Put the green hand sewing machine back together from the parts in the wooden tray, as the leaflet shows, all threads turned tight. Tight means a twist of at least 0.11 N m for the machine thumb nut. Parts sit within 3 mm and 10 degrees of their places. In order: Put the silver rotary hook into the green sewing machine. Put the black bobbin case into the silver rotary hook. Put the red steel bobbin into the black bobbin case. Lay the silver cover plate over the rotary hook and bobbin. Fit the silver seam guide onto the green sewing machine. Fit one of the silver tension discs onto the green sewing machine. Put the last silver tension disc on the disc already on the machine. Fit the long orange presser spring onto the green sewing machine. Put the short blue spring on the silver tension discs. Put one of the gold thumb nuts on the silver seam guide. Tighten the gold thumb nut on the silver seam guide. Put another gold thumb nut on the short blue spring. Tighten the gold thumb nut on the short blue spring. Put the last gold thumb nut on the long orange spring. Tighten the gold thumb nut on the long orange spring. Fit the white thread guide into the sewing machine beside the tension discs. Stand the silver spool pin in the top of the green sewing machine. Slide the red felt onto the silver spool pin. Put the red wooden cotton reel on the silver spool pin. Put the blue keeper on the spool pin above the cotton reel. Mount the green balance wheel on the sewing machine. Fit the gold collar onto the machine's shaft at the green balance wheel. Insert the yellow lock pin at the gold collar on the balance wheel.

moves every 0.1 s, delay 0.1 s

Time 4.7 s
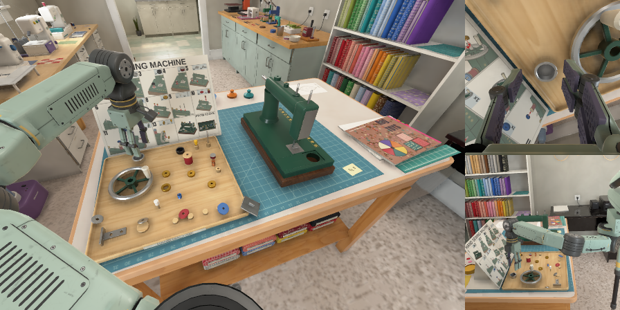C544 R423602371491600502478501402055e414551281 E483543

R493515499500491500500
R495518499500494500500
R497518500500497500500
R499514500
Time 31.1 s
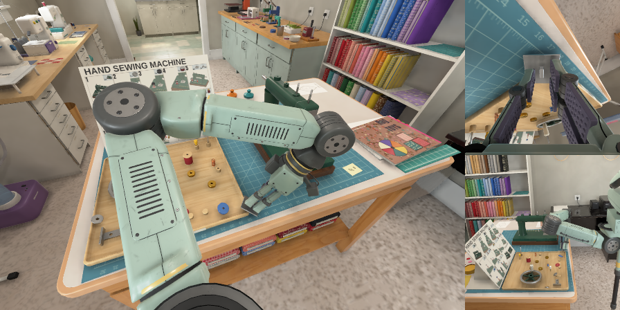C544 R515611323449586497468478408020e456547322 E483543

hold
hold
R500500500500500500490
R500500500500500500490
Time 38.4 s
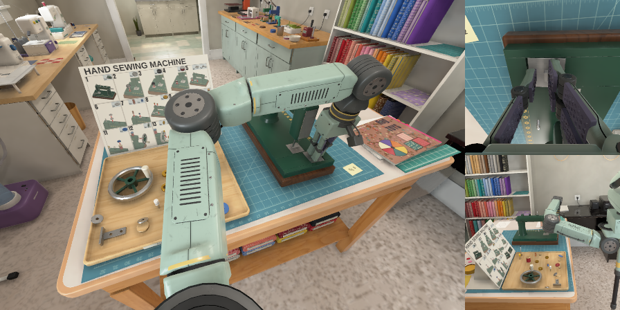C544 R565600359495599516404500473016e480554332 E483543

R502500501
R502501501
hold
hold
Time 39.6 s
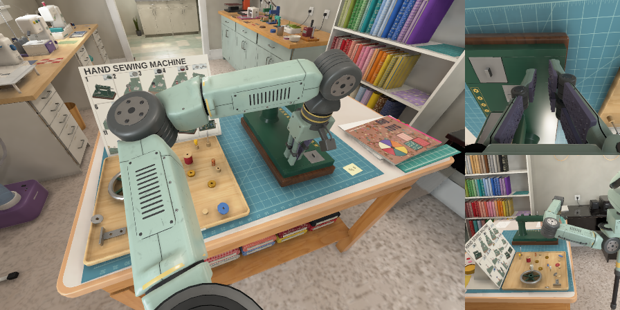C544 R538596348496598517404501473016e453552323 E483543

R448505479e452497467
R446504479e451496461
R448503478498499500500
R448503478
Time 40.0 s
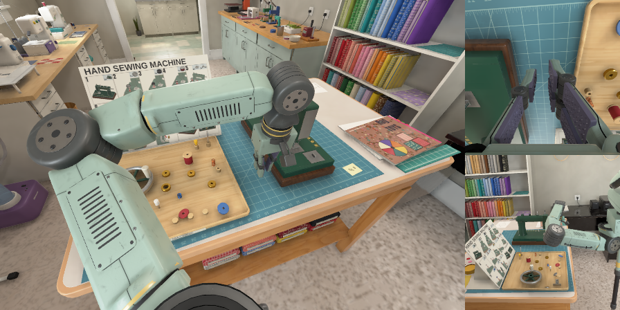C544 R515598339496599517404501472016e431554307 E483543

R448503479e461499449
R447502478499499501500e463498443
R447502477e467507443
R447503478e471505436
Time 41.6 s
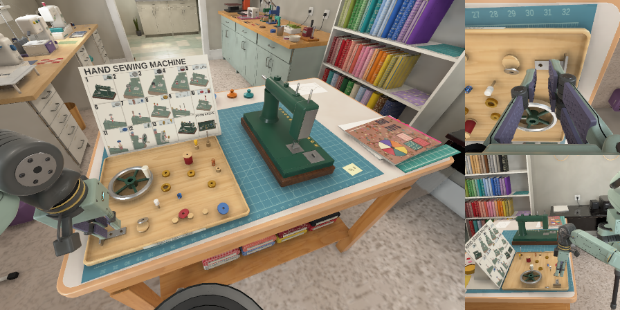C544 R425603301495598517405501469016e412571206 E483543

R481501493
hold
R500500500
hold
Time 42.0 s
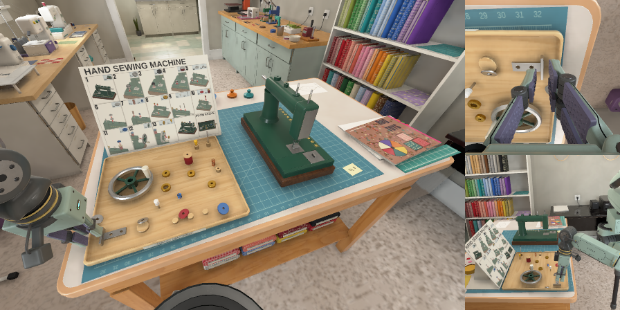C544 R420603299495598517405500469016e413572204 E483543

R500502500
R501512500
R501523500
R501523500
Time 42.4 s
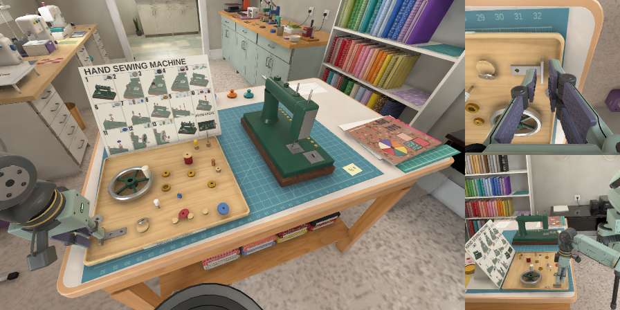C544 R420608299495598517405500469016e413575203 E483543

R501517500
R500509500
hold
hold
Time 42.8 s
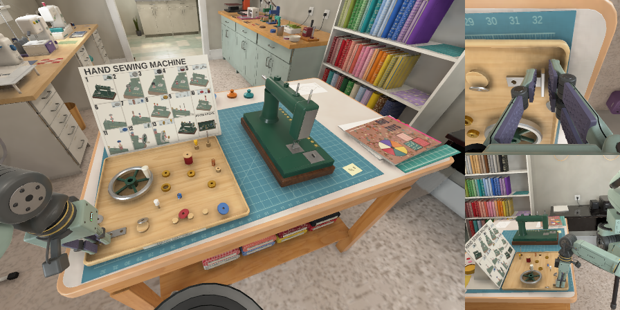C544 R421613299495598517405500469016e413578203 E483543

hold
R500500500500500500484
hold
hold
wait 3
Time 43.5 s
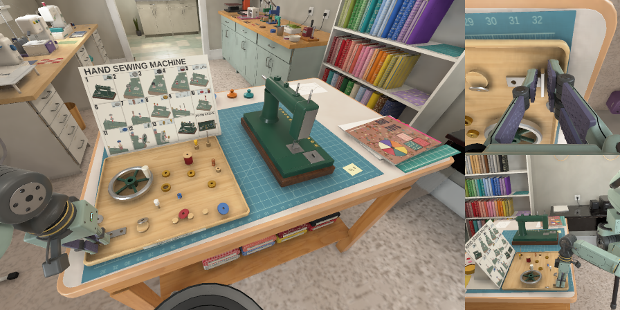C544 R421613299495598517405500469007e413578203 E483543

hold
hold
hold
hold
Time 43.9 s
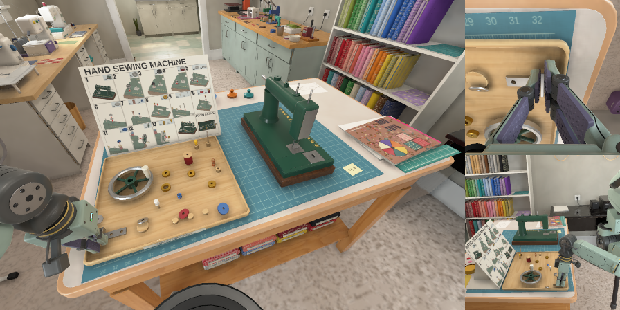C544 R421613299495598517405500469004e413578203 E483543

hold
hold
R500489500
R502479501
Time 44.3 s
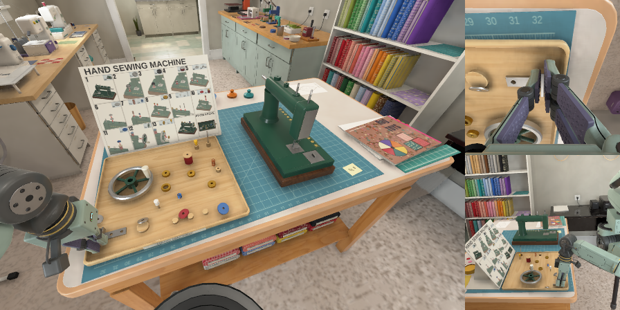C544 R421611299494598517405500469004e413577203 E483543

R509476503
R516477505
R516480505
R513484504
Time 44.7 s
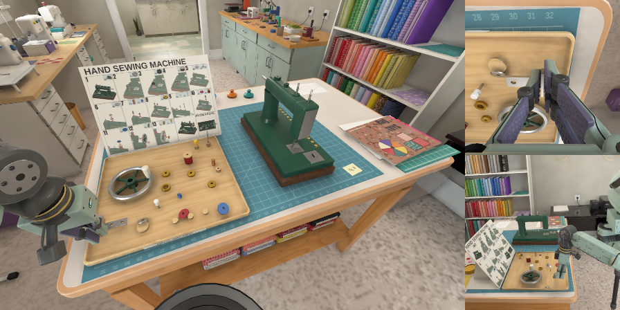C544 R426601301494598517405499469004e412570207 E483543

R506492502
hold
R500500500
hold
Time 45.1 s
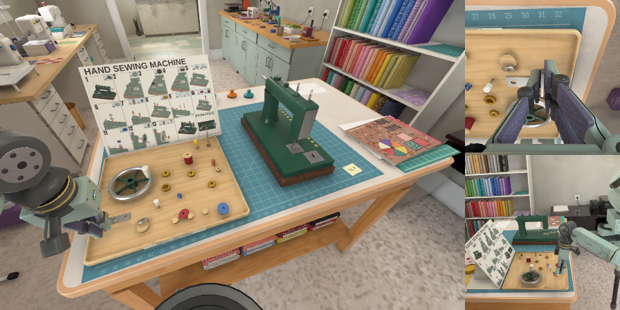C544 R428599301495598517405500469004e411569208 E483543

hold
B500497500
B500490500
B501483500
R501499500 B501477500
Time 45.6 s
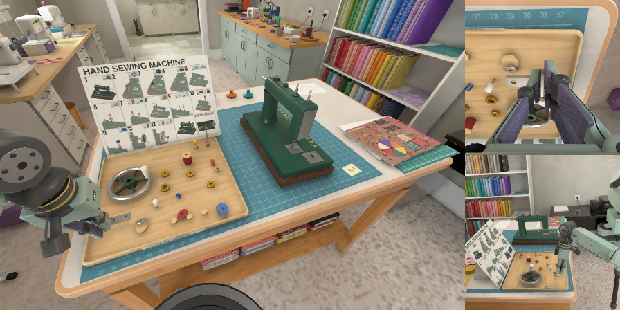C544 R428599301495598517405500469004e413569208 E483543

B501473500
B501468500
B502464500
B502462500
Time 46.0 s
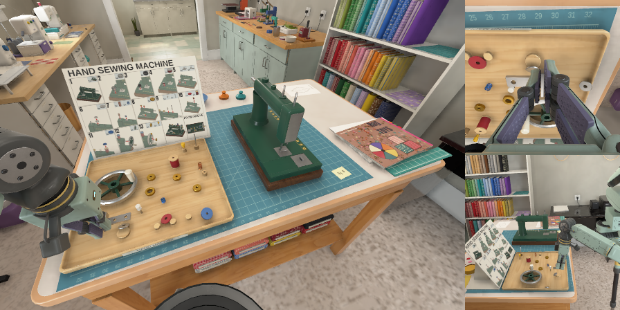C544 R428599301495598517405500469004e414569209 E483543

B501460500
B501460500
B502461500
B502464500
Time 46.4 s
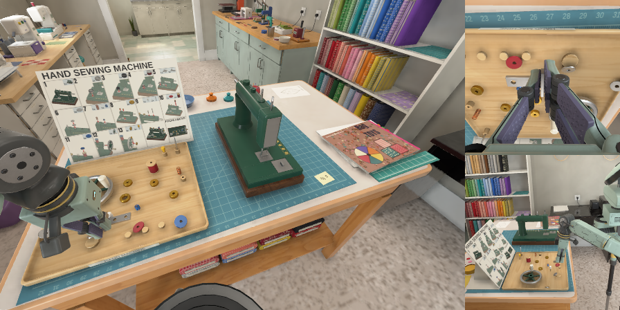C544 R428599301494598517405500469004e413568209 E483543

B501467500
B501471500
B501477500
B501483500
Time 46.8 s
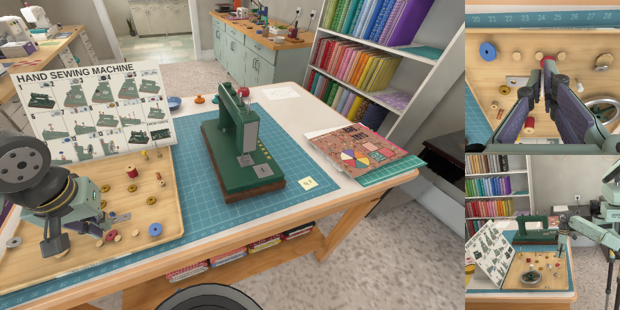C544 R428599301494598517405500469004e412568208 E483543

B500489500
hold
hold
hold
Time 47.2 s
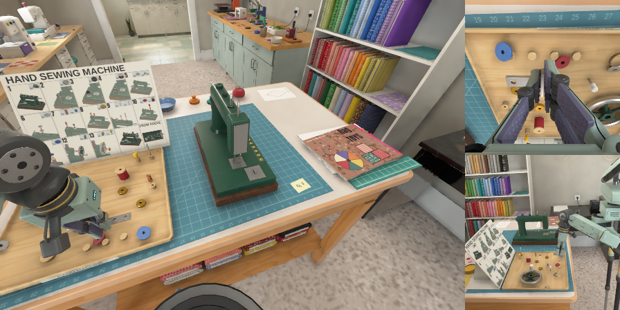C544 R428599301494598517405500469004e411568208 E483543

hold
hold
hold
hold
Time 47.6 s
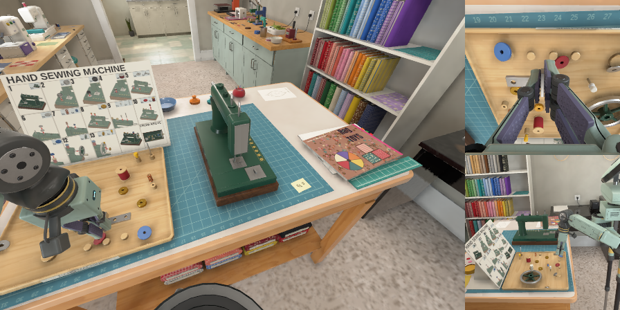C544 R428599301495598517405500469004e411568208 E483543

Re498506502
Re493521510
Re491528516
Re491529517
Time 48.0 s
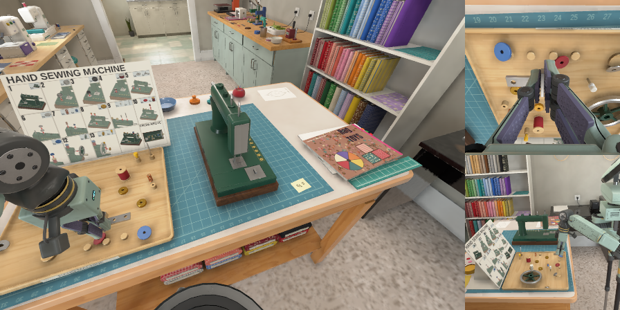C544 R428599301495598517405500469004e409576211 E483543

Re493528518
R506499500500498500500e495517516
R520495502499492501500e497482505
R533492503499487501500e503446498
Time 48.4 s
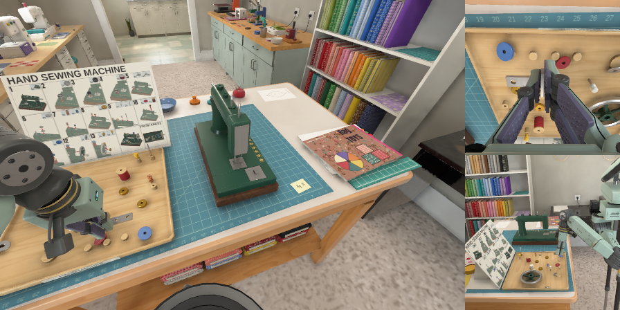C544 R432598301493598516407500464004e407580217 E483543

R541488502499484501500e505438503
R544485501499482500500e504447516
R544483502498482500500e504450524
R543481502498482500500e508449526
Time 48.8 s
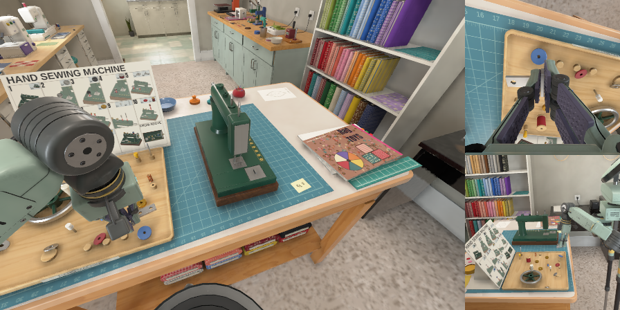C544 R450592302487599511419496441004e409554223 E483543

R542479501498482499500e509456530
R541477502498481499500e504470542
R541478504499481499500e501482553
R543481508500482498500e506482554
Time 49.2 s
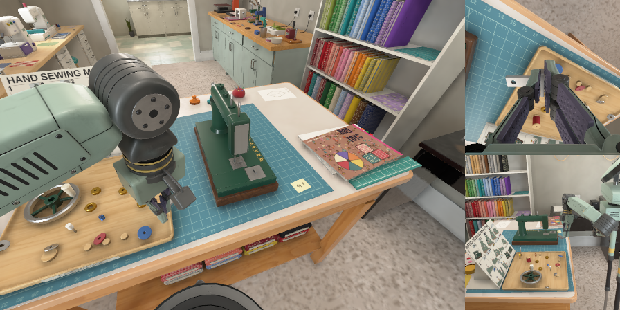C544 R468582303484599505439494421004e412540240 E483543

R546485512501482498500e511479553
R548491517503482497500e515480551
R549499522506483496500e515488554
R548505526508484495500e515498558
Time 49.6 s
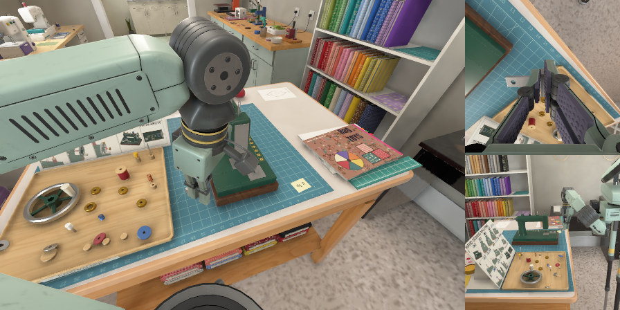C544 R489578309486599505462500407004e418531264 E483543

R547508529509485495500e516506561
R545511530509486495500e519511561
R543513532509487494500e521518560
R542514536509487494500e524523559
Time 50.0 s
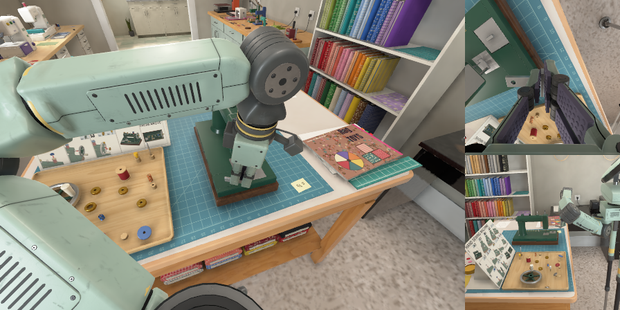C544 R508583322491598515484513402004e427535290 E483543

R539515538508486495500e527521552
R535515540506486495500e528510538
R529514545504486496500e526508531
R518511548501487497500e523519531
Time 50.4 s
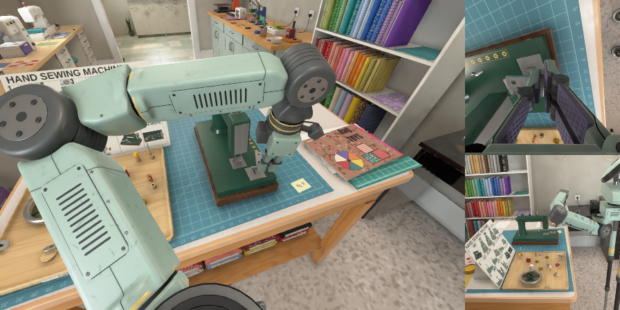C544 R524589340493598521506521402004e440541309 E483543

R505508551496487499500e520519526
R492505551491487502500e520508518
R482501547488489504500e519497511
R477502540488492505500e517497509
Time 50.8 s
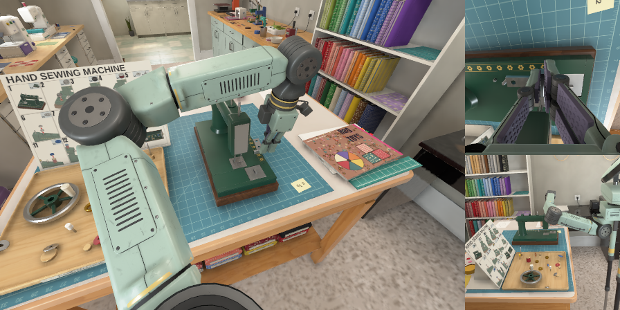C544 R522592361488599506524509403004e450545318 E483543

R479508528491495504500
R485511517494497503500
R492507508
hold
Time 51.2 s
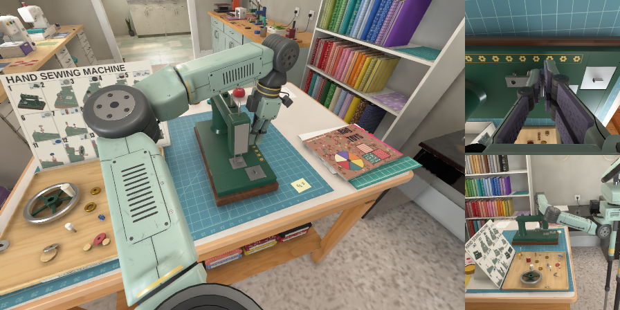C544 R516595370483598495529500404004e453547321 E483543

hold
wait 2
R500501501
R501502501
R501503500
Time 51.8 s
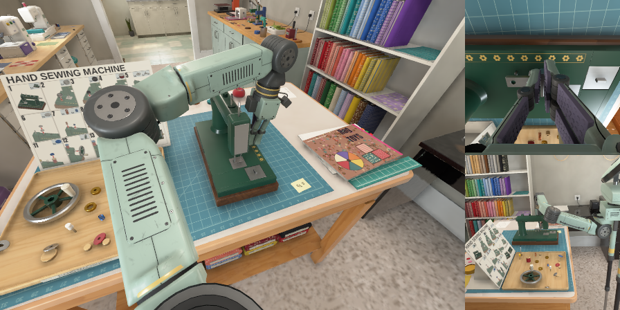C544 R516595370483598495529500404004e454547321 E483543

R500503500
R499503500
hold
hold
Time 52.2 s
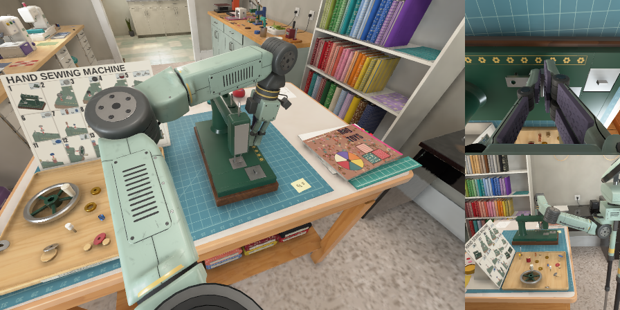C544 R516597370483598495529500404004e453548321 E483543

hold
R500503500
R500507500
R500508500
R500507500
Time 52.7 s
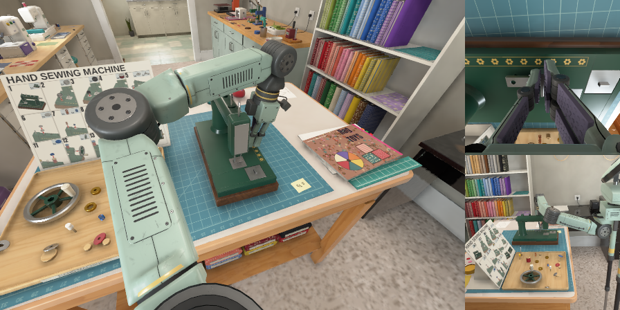C544 R516599370483598495529500404004e453549321 E483543

R500504500
hold
hold
R500500500500500500510
